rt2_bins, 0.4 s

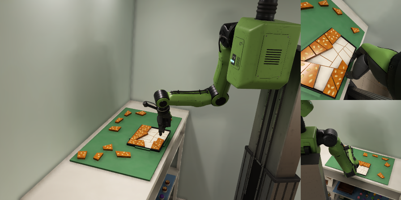R 298 -345 925, 1 19 -98, -45 -88 -18, 24, tips 15 20 124, 15 74 125, 6 43 74, -10 40 66. Base. Camera 609 973 1618, -16 -92 -36, -99 15 7

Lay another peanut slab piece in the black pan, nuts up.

0 128 128 128 128 128 128 191 128 128 128 128 128 128 128 128 128 128 128 128 128 128 121
